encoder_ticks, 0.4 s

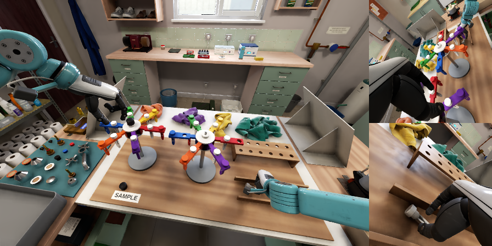R joints 65 54 -104 115 13 -70 105, 435 -259 39, 4 -1 -100, 95 -29 4, 11, tips 15 29 124, 16 65 125, 6 44 74. L joints 83 71 -56 114 104 -76 -13, 421 268 370, 1 0 -100, -54 84 0, 18, tips 15 -24 124, 15 -70 125, 6 -43 74. Torso joints 366. Base. Head 8 41. Camera 133 12 631, 75 10 -65, 14 -99 0
2790,2659,865,3356,2194,1251,3247,11,15,29,124,16,65,125,6,44,74,2987,2858,1417,3351,3237,1181,1896,18,15,-24,124,15,-70,125,6,-43,74,366,0,0,2048,2138,2512

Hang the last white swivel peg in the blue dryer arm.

2776,2647,867,3318,2202,1283,3241,11,15,28,124,16,65,125,6,44,74,2987,2857,1416,3350,3237,1181,1896,18,15,-24,124,15,-70,125,6,-44,74,366,0,0,2048,2138,2512
